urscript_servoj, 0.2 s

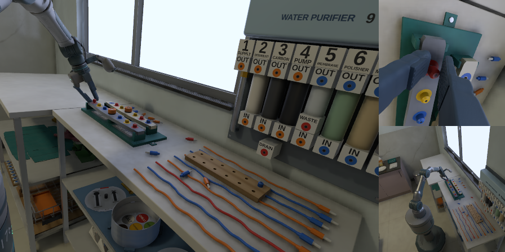R joints -64 48 74 -26 45 157, 421 628 911, 39 10 -91, 89 21 41, 18. Torso joints 134. Base. Camera 292 -493 1197, 50 80 -33, 87 -48 15
servoj([-1.1196, 0.8367, 1.2859, -0.4548, 0.7904, 2.7405])
rq_move(205)
set_torso([0.134])
set_base([0.000, 0.000, 0.0000])

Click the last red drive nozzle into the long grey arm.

servoj([-1.1204, 0.8331, 1.2873, -0.4463, 0.7931, 2.7357])
rq_move(180)
